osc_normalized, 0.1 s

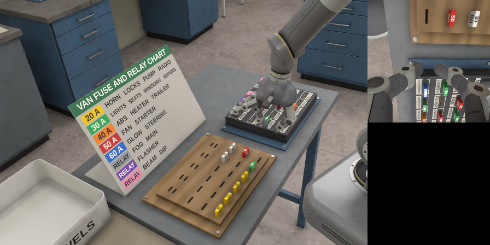R 436 -31 90, 10 3 -99, 94 33 11, 17, tips 0 -21 176, 30 125 156, 0 19 178, -30 124 157. Camera -207 689 799, 69 -43 -58, -58 -81 -9

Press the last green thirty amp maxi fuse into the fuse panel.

[-0.048, 0.133, -0.003, 0.000, 0.000, 0.000, 0.77, 0.000, 0.000, 0.000, 0.000, 0.000, 0.000, 0.000, 0.000, 0.000, 0.000, 0.000, 0.000]
